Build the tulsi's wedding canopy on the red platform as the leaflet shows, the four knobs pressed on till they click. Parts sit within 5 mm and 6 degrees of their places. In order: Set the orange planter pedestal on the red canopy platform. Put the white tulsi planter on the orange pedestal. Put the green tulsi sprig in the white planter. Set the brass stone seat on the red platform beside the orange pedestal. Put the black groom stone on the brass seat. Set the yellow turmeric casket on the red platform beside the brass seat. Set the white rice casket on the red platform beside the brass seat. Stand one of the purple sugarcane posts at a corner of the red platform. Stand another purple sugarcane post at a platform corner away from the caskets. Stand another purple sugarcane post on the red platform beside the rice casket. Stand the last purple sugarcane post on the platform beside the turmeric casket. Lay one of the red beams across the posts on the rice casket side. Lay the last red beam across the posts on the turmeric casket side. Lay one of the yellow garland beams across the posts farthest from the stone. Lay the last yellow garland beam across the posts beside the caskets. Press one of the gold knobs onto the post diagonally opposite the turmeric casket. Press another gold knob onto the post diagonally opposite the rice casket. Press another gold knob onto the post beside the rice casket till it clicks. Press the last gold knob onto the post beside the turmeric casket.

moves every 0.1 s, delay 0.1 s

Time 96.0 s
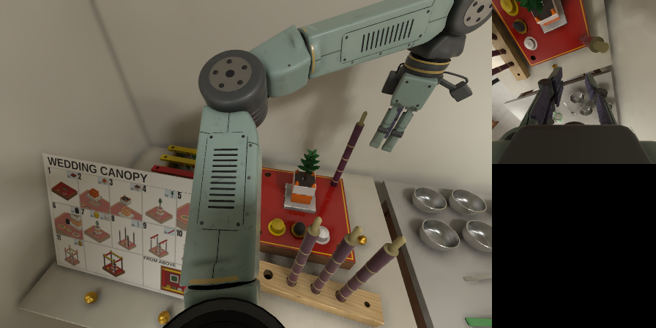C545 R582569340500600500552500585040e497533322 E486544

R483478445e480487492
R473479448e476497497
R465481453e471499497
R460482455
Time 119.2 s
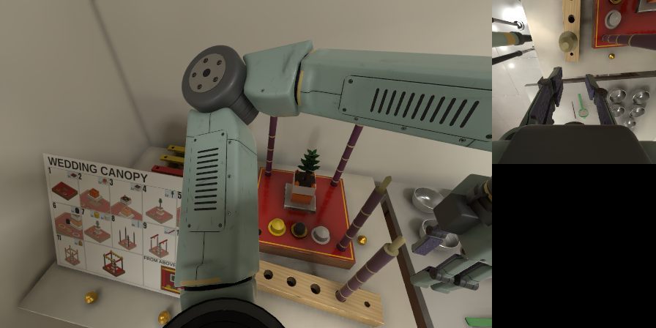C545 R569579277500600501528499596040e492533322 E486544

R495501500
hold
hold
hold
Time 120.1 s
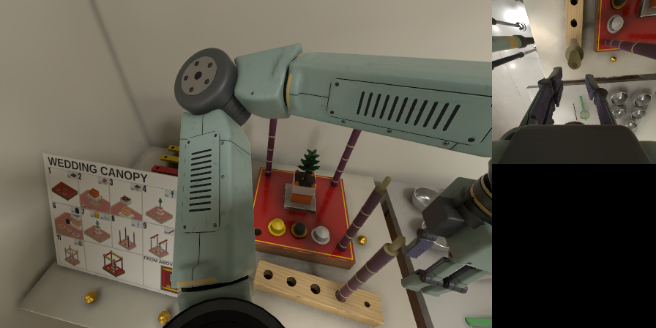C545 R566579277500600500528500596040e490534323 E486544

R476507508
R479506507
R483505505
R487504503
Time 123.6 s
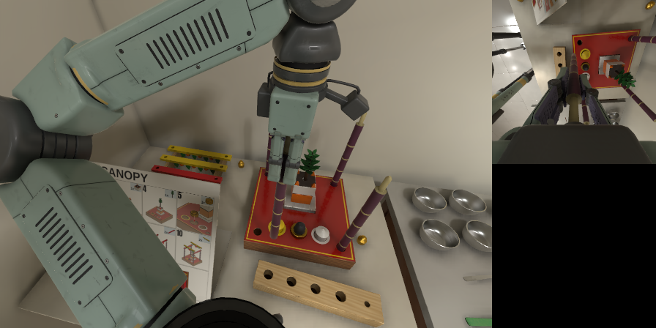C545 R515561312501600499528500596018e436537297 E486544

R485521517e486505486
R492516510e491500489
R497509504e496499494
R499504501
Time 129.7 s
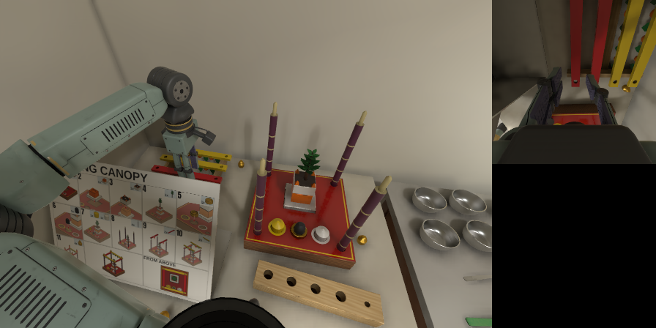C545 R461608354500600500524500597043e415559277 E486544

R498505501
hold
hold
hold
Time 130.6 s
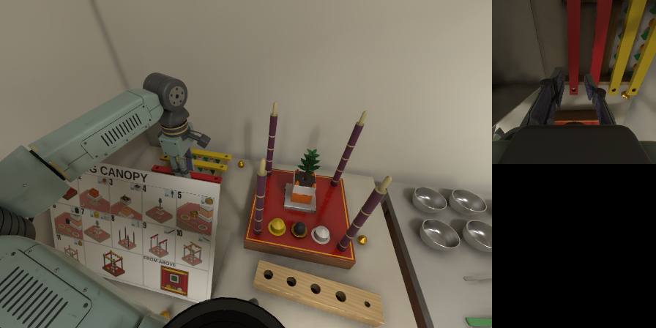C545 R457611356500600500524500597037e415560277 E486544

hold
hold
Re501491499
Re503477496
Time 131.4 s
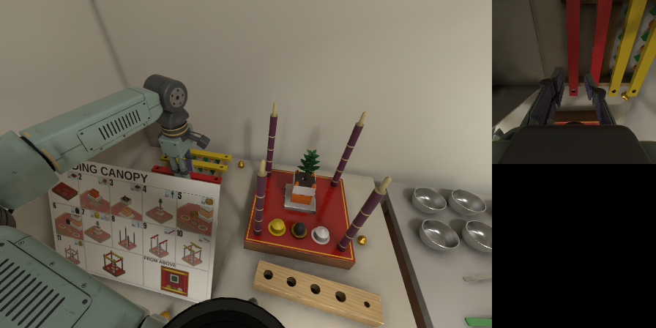C545 R457611356500600500524500597037e417549276 E486544

Re515464497
Re515469498
hold
hold
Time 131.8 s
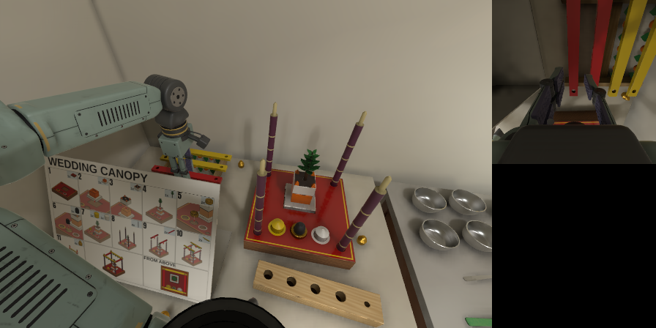C545 R457611356500600500524500597037e422535274 E486544

hold
R494509500e494511500
R489518501499499499500e489523502
R486522503e486531502
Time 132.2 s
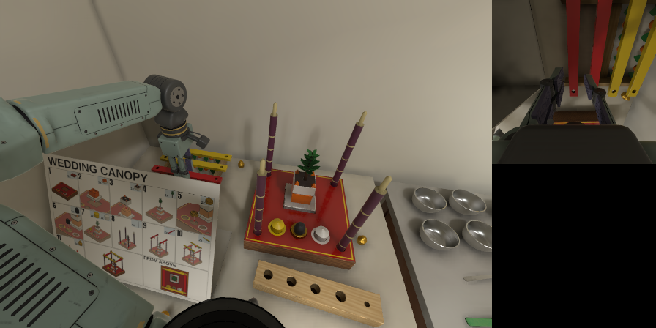C545 R456612356500600500524500597037e422535274 E486544

R487521503e487531501
R489519502e491523500
R489519502
R490517503
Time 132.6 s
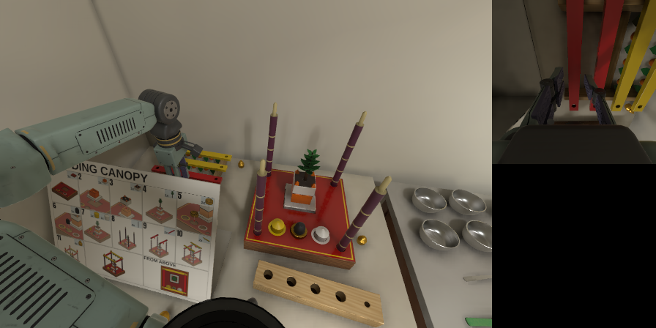C545 R451621357501600499523501597037e417547275 E486544

R491515502
R493513502
R494511501
R497507501
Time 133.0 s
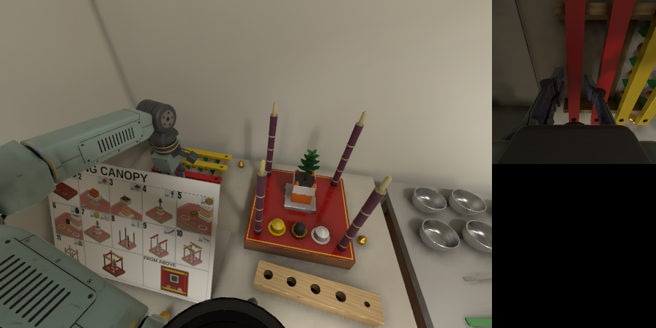C545 R447628358501600499523501597037e416551275 E486544

hold
hold
R500500500500500500479
hold
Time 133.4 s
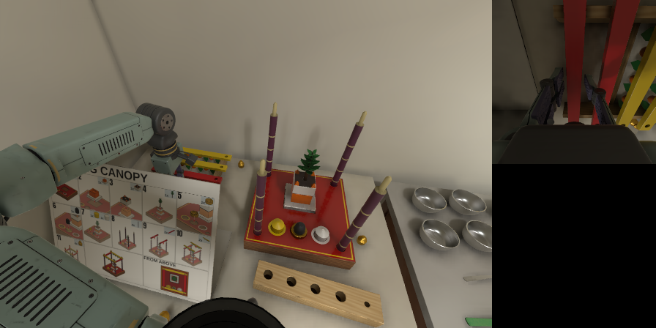C545 R446629359501600499523501597037e416552275 E486544

hold
hold
hold
hold
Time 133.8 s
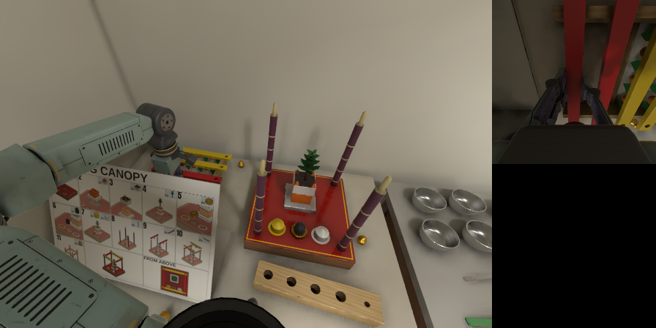C545 R446629359501600499523501597023e416552275 E486544

R500499500500500500491
hold
hold
hold
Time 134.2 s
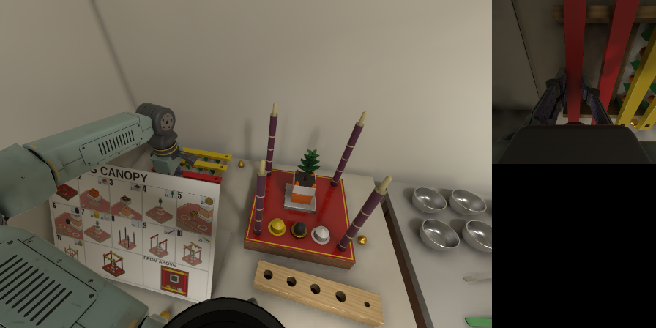C545 R446629359501600499523501597023e416552275 E486544

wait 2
R500493500501500500500
R500485500
R504477499
R510472499
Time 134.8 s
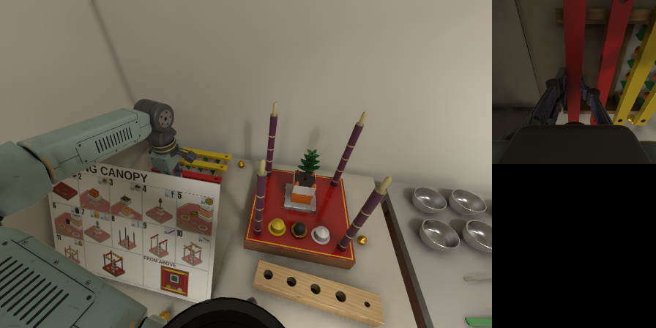C545 R447625359501600500523500597023e416550274 E486544

R521467497e504490501
R530464495e503496504
R538460494e505495508
R544457494e507495513
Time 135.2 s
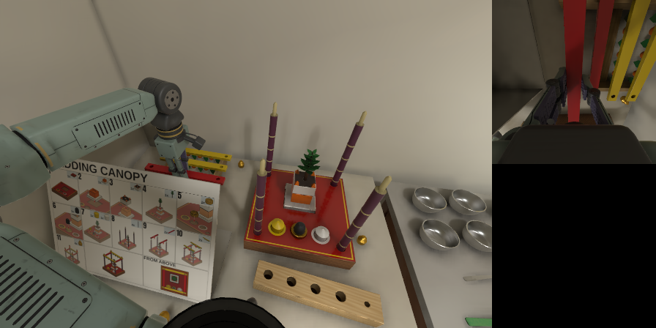C545 R456611357501600501523499597023e417546274 E486544

R547458493500503500500e511490515
R548460493500507500500
R546462493499511500500
R544464494499514500500
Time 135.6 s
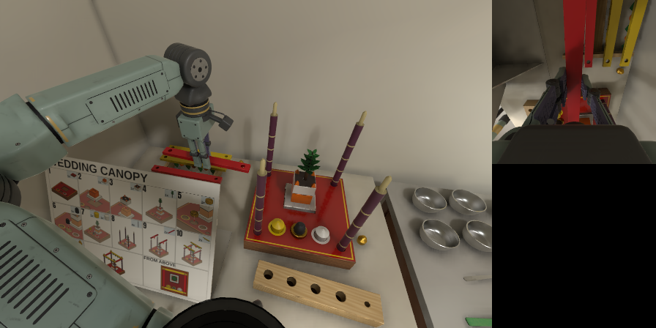C545 R475594354500600501529499596023e422542280 E486544

R542466494499517499500
R540468494500519499500
R538469494500520500500
R537470494500520500500
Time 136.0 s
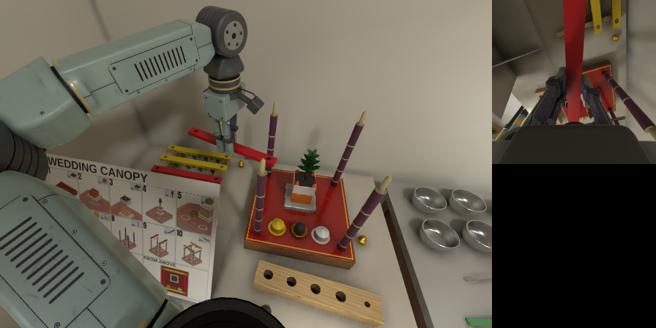C545 R493580351501600500552500585023e429535287 E486544

R536470495500520500500
R535471495500520500500
R535470494500521500500
R535470494500522500500
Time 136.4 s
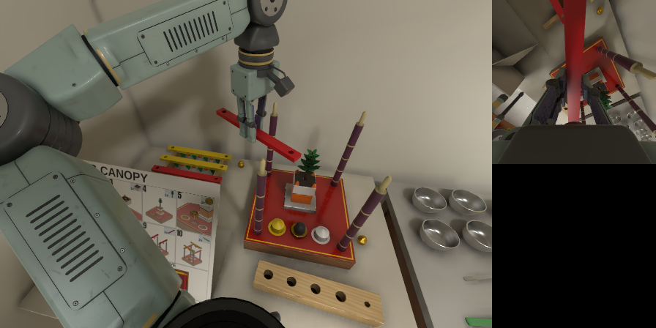C545 R507567349500600500575500566023e438531295 E486544

R534471494500522500500
R535473493500521500500
R538478491500521500500e528490514
R541484489500521500500e529491514
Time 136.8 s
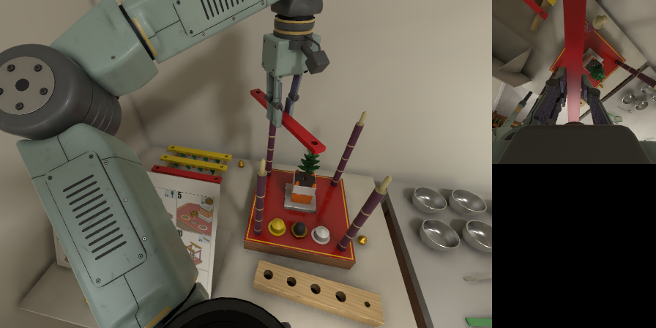C545 R522555346500600500592500540023e448527302 E486544

R544490488500521500500
R545494488500520499500
R547497487500520499500
R548498486500519499500
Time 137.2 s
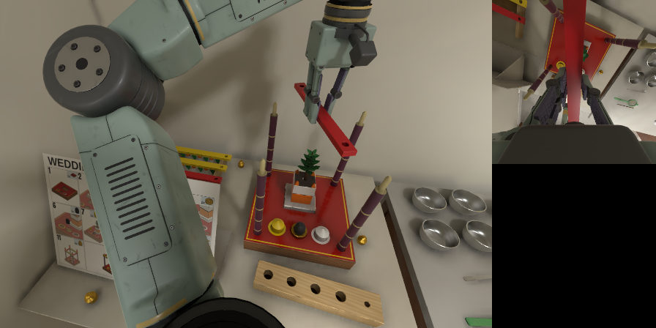C545 R540551341500600500599500511023e461524308 E486544

R548501486500517500500e538505519
R545504488500514500500e538511520
R539508490500512500500e532511516
R532510491500509499500
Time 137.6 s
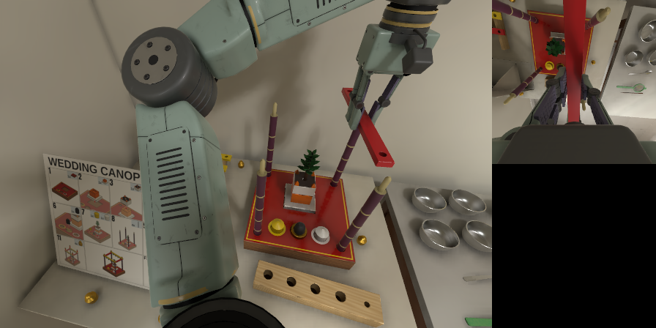C545 R561553335500600500599500486023e481527317 E486544

R521511494500506499500
R510510497
R504507499500501500500
R501504500500501500500
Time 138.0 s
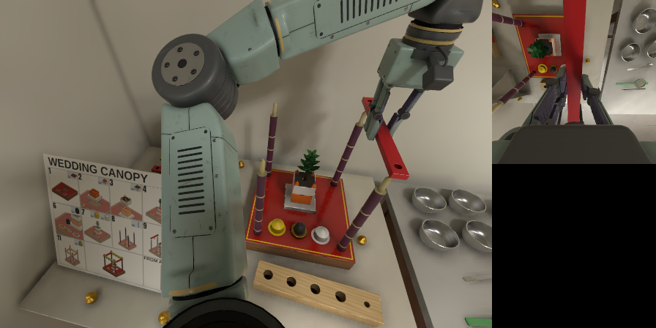C545 R567557333500600500598500480023e485529319 E486544

hold
hold
hold
R500500499
R501502499
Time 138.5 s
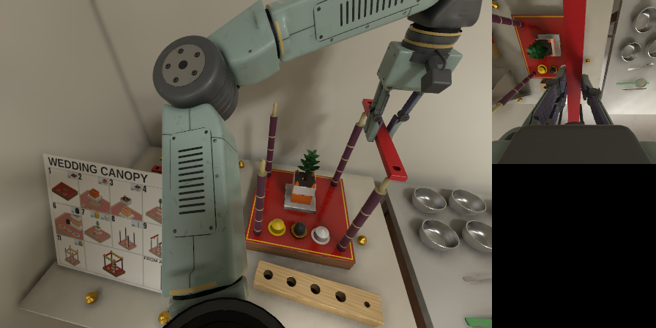C545 R568558334500600500598500479023e485529320 E486544

R501503500
R501504500
R500504500
R500505500
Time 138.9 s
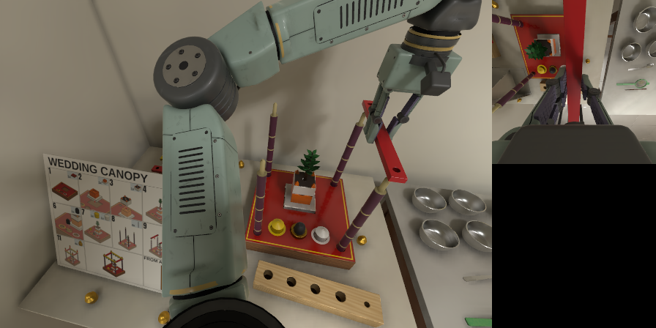C545 R568559333500600500598500479023e485530320 E486544

R500506500
R500506500
R500505500
R500505500
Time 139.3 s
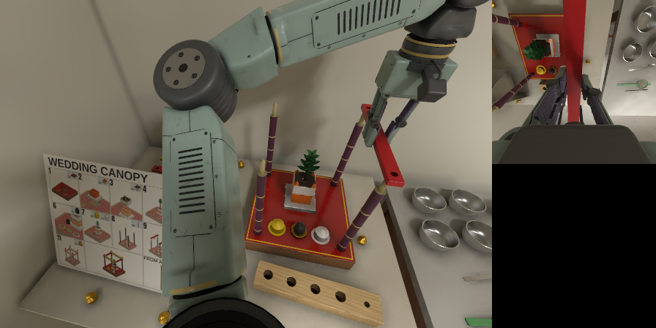C545 R568561333500600500598500479023e484531320 E486544

R500506500
R500506500
R500506500
R500505500
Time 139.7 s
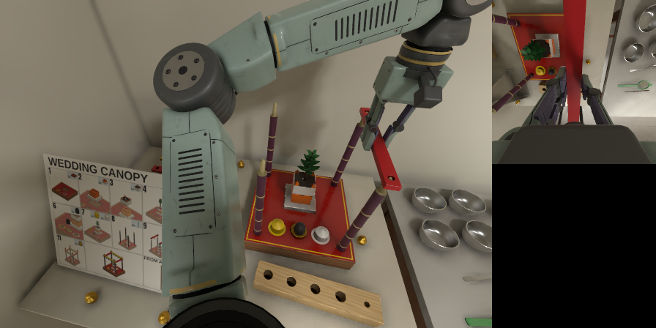C545 R568564333500600500598500479023e483532321 E486544

R500505500
R500505500
R499506500
R499506500
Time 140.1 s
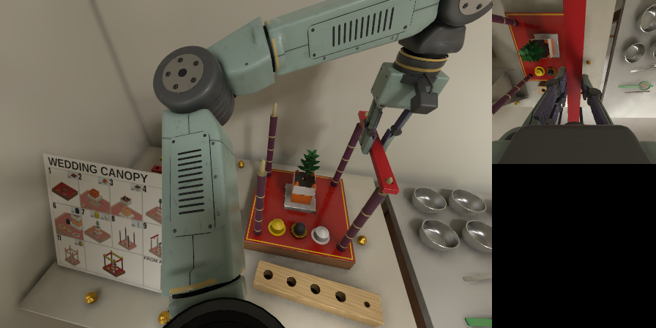C545 R568566333500600500598500479023e483533321 E486544

R500505500
R500505500
R500506500
R500506500
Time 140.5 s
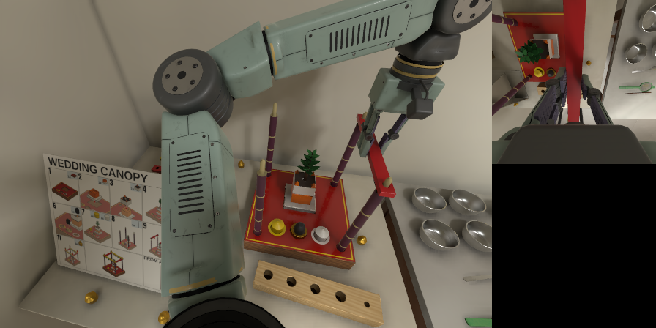C545 R568568333500600500598500480023e482534322 E486544

R500504500
R500502500
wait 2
R501501500
R501500500501500500517
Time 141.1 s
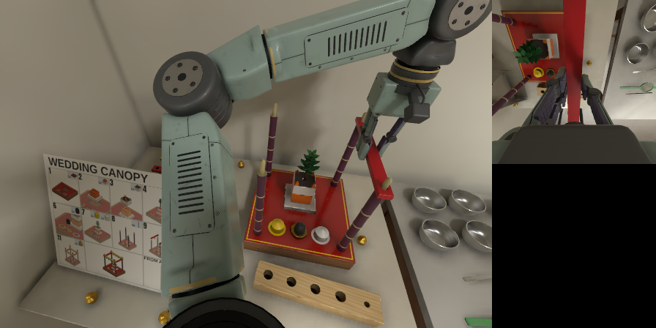C545 R568570333500600500598500480023e482535322 E486544

hold
hold
hold
hold
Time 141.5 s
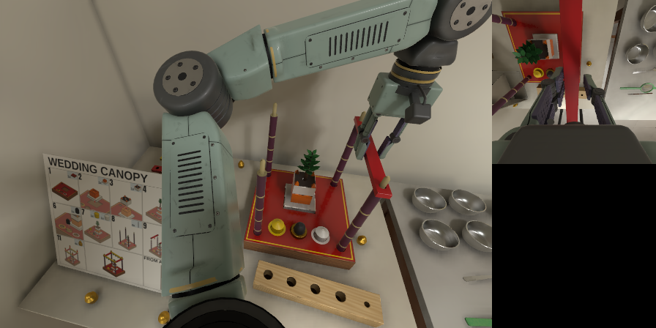C545 R568570333500600500598500480038e482535322 E486544

hold
R500498500
R499492500500499500500
R498484500500498500500
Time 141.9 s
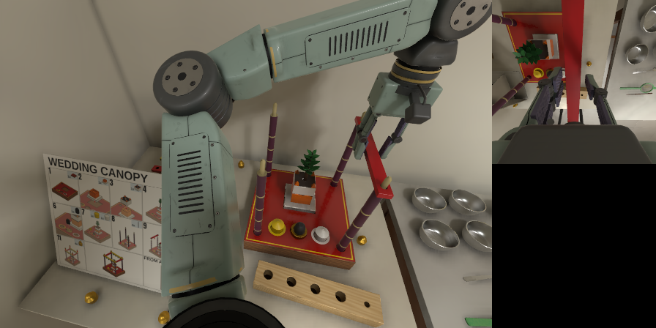C545 R568569333500600500598500480040e482535322 E486544

R494476502500496500500
R487472504500494500503
R473477509500491500500
R461486513500489500500
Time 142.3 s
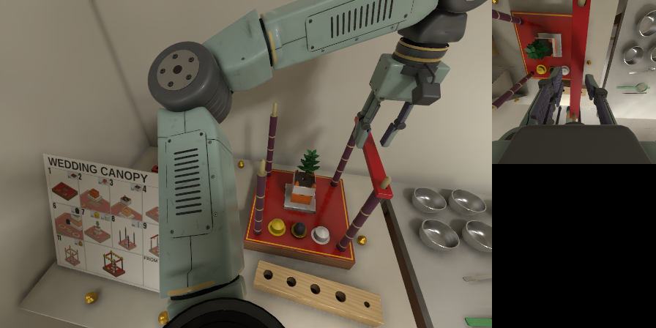C545 R565561334500600500599500485041e482531320 E486544

R453498516500486500500
R450507517500484500500
R451513516500482500500
R454516515500482501500e463506485
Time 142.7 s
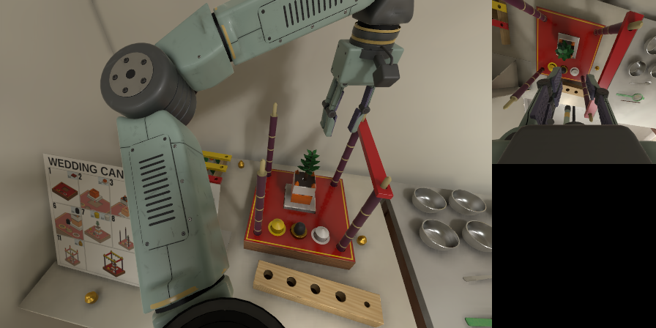C545 R547558340501600501600499504043e467531316 E486544

R456518515500481501500e465506484
R457520515500481501500e467508484
R458521514500481500500
R459522513500481500500
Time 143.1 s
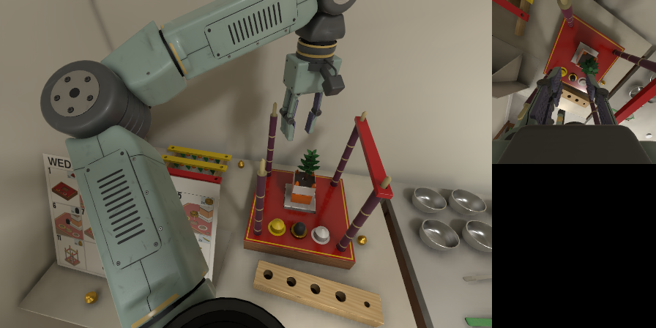C545 R528566347500600501595500531043e451534309 E486544

R459523513500480500500
R460525512500479500500
R461525512500480501500
R460525512500480501500
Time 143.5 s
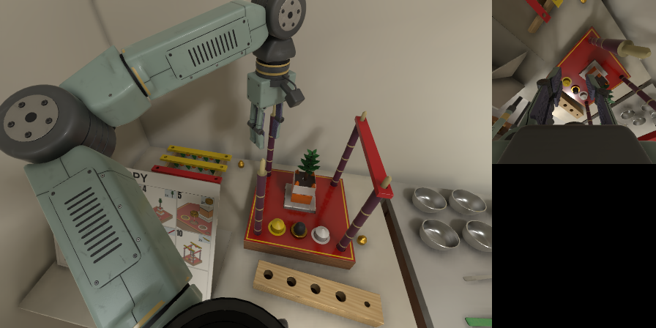C545 R512575352500600501583499556043e440539303 E486544

R460525514500480500500
R460525514500481500500
R459525514500481500500
R458525514501481501500
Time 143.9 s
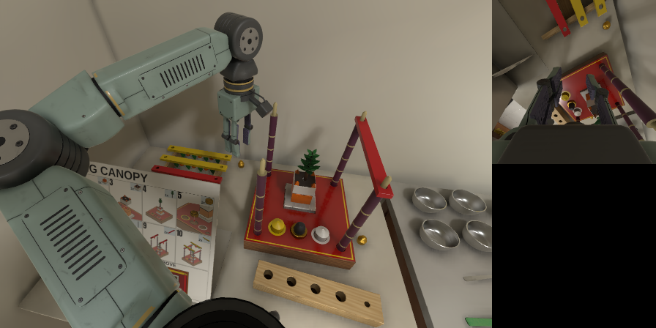C545 R495586357500600500563500577043e431544297 E486544

R458525514501482501500
R457527515500483501500
R458527514500485500500
R460528513500487500500
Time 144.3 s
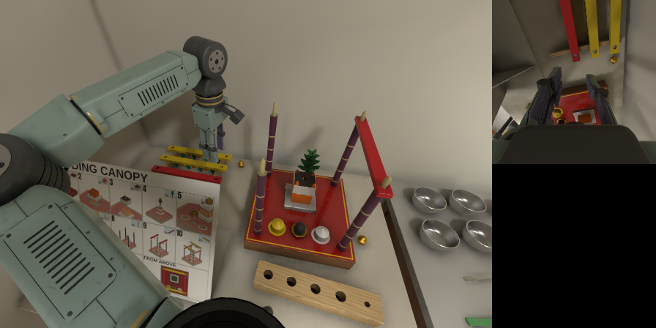C545 R477596363499600500541500591043e425549291 E486544

R466526511501490500500
R474524509501492501500
R483518506501495501500
R490512503500497500500
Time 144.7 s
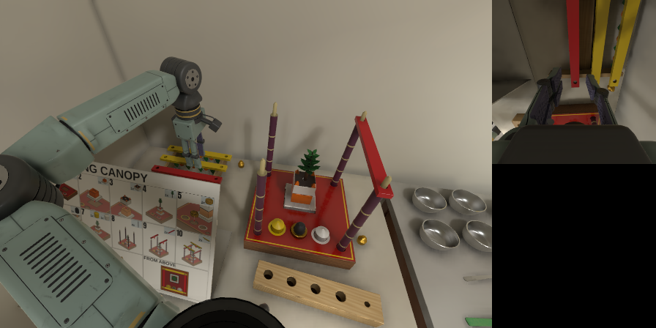C545 R462609368499600500525500597043e421556288 E486544

R495506501
R497503500500499500500
R499501500
hold
